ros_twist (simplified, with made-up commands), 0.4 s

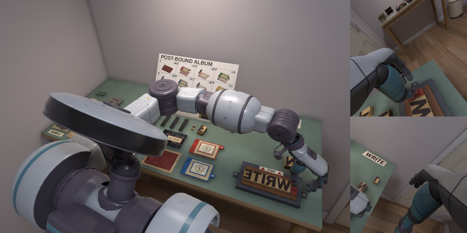R 605 -559 300, 0 0 -100, 100 0 0, 119, tips 21 -14 152, 30 130 154, 6 130 155. L 571 -416 62, -1 0 -100, -11 99 0, 21, tips 22 -37 153, 30 -78 155, 6 -79 154. Camera -74 -317 817, 65 42 -64, 50 -86 -6

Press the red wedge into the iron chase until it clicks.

right_twist: {linear: {x: 0.000, y: 0.000, z: 0.000}, angular: {x: 0.00, y: 0.00, z: 0.00}}
right_gripper: {position: 0.119}
right_thumb: {thumb_x: 0.000, thumb_y: 0.000, thumb_z: 0.000}
right_index: {index_x: 0.000, index_y: 0.000, index_z: 0.000}
right_middle: {middle_x: 0.000, middle_y: 0.000, middle_z: 0.000}
left_twist: {linear: {x: 0.000, y: 0.001, z: -0.024}, angular: {x: 0.00, y: 0.00, z: 0.00}}
left_gripper: {position: 0.021}
left_thumb: {thumb_x: 0.000, thumb_y: 0.000, thumb_z: 0.000}
left_index: {index_x: 0.000, index_y: 0.000, index_z: 0.000}
left_middle: {middle_x: 0.000, middle_y: 0.000, middle_z: 0.000}
